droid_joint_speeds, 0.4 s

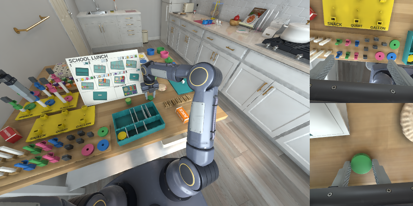R joints -2 40 14 75 -30 74 24, 550 -158 19, 0 0 -100, 0 -100 0, 43. L joints -9 10 -10 56 -20 113 -8, 402 349 298, 0 0 -100, 0 -100 0, 110. Torso joints 392. Base. Head -19 49. Camera 47 -24 543, 62 -21 -75, -32 -95 0

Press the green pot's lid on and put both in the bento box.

[-0.01, -0.02, 0.00, -0.02, 0.01, 0.04, -0.01, 0.66, 0.00, 0.00, 0.00, 0.00, 0.00, 0.00, 0.00, 0.00, 0.000, 0.000, 0.000, 0.000, 0.00, 0.00]
